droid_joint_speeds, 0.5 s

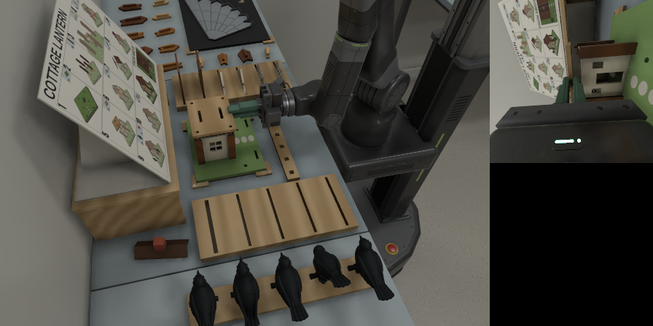R joints -29 33 136 28 -81 85, 472 41 123, 100 1 0, 0 -1 -100, 7. Torso joints 326. Base. Camera 569 724 763, -11 -62 -77, -98 20 -2

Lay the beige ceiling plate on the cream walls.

[0.00, 0.00, -0.01, 0.00, 0.00, 0.00, 1.00, 0.000, 0.000, 0.000, 0.000]
